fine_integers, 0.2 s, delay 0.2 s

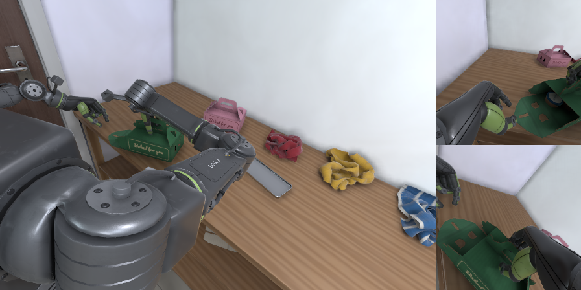R 529 43 92, 10 2 -99, 96 28 10, 31, tips 15 24 124, 21 70 125, 4 70 125, -12 71 122, -28 73 109. L 525 256 56, 2 -67 -74, -100 -3 0, 11, tips 15 -28 124, 16 -65 125, 6 -44 74, -10 -40 66, -22 -39 60. Base. Camera -42 -320 540, 78 15 -61, 28 -95 12
52939,4308,9249,18498,24568,1216,3126,1523,2360,12435,2060,6977,12525,377,6997,12549,-1247,7082,12180,-2765,7284,10926,52487,25558,5599,18238,-17731,6967,1102,1496,-2830,12434,1565,-6506,12534,619,-4358,7401,-978,-4015,6580,-2150,-3910,5966,0,0,0

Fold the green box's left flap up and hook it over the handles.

52877,4266,8436,18489,24569,1218,2586,1508,2853,12421,2060,6479,12525,378,6497,12550,-1247,6582,12180,-2765,6784,10926,52465,25578,5647,18244,-17730,6963,1288,1553,-2771,12460,1545,-6625,12552,614,-4352,7409,-981,-4021,6600,-2130,-3913,5981,0,-1,-3
